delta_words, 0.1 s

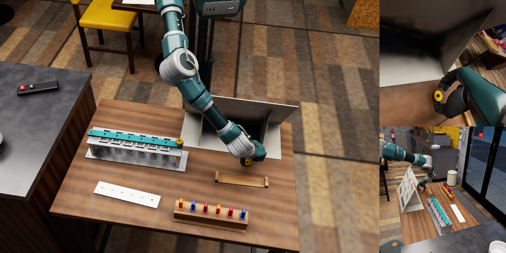R 267 1068 767, 0 100 0, 76 0 65, 33, tips 15 23 125, 24 71 125, 7 71 126, -10 40 66, -21 39 59. Base. Camera 1099, 3 75 66, 100 -4 0

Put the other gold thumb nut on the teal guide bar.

R down 13 away 1 tipaway 0 close 9t500504500i500495500m500494500r500500499l500500500 B500500500
